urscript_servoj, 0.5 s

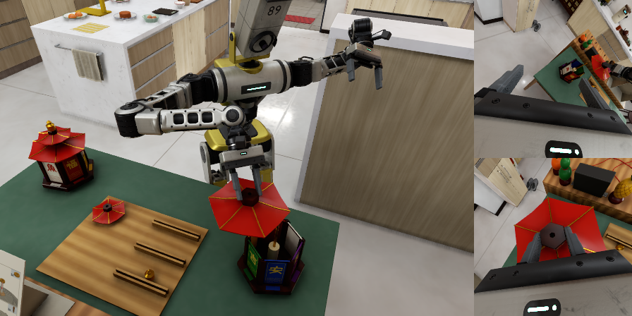R joints 100 53 -87 118 -120 81 70, 521 -204 350, 69 -4 -73, -6 -100 0, 45. L joints 108 105 -52 134 -64 79 39, 305 311 496, 74 -32 -59, -15 -94 32, 110. Torso joints 455. Base. Camera 1049 -472 953, -71 31 -63, 37 93 3
servoj([1.7388, 0.9207, -1.5115, 2.0545, -2.0983, 1.4168, 1.2173]) # right
rq_move(151) # right
servoj([1.8921, 1.8272, -0.9042, 2.3441, -1.1213, 1.3751, 0.6864]) # left
rq_move(0) # left
set_torso([0.455])
set_base([0.000, 0.000, 0.0000])

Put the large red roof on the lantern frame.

servoj([1.7237, 0.7052, -1.5489, 1.8942, -2.1078, 1.2959, 1.1508]) # right
rq_move(167) # right
servoj([1.8949, 1.8092, -0.8883, 2.3306, -1.1179, 1.3937, 0.6956]) # left
set_torso([0.450])
set_base([0.000, 0.000, 0.0004])
